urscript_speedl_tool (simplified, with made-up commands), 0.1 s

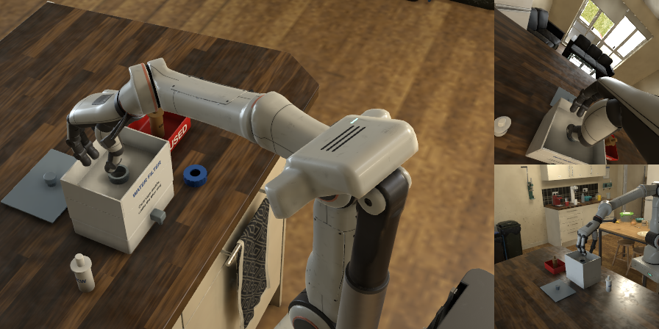R -303 1049 1046, -5 100 4, -85 -7 53, 29, tips 21 41 176, 34 92 178, 9 92 178, -14 57 94, -30 55 84. Base. Camera 1279, 0 71 70, 100 0 0

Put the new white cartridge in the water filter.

speedl(in_tool([0.223, -0.084, 0.031, 0.00, -0.01, 0.09]), a=5)
rq_move(200)
set_thumb([0.000, 0.000, 0.000])
set_index([0.000, 0.000, 0.000])
set_middle([0.000, 0.000, 0.000])
set_ring([0.000, 0.000, 0.000])
set_little([0.000, 0.000, 0.000])
set_base([0.000, 0.000, 0.00])
